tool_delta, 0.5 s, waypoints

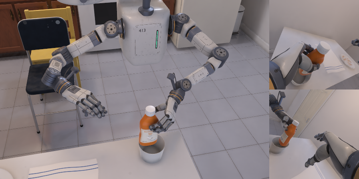R -153 714 705, 46 83 -31, 70 -56 -44, 96, tips 15 -12 123, 21 106 124, 4 106 125, -13 107 122, -28 104 102. L 70 789 731, -86 47 -22, -24 2 97, 45, tips 15 -19 124, 20 -78 125, 4 -78 126, -14 -77 122, -27 -73 109. Camera 1016, 0 64 77, 100 -1 0

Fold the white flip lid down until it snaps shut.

R500500499500500500500t500500500i500500500r500500500 L432497517501500500485t502468490i500519496m501511497r500504499l500500500
